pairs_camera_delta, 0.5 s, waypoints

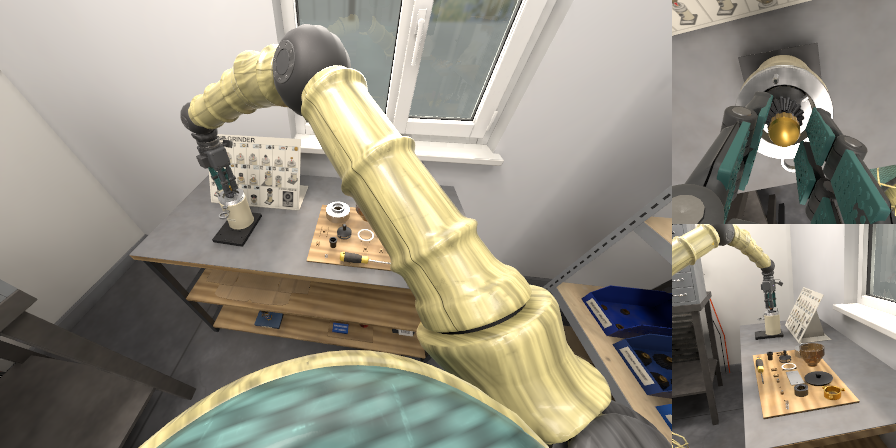R -394 -140 807, 0 71 70, 80 42 -43, 31. Camera 666, 0 -71 -70

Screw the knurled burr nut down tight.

position x=+1 y=+0 z=+1 rotation rx=-0.5 ry=-45.5 rz=-44.9
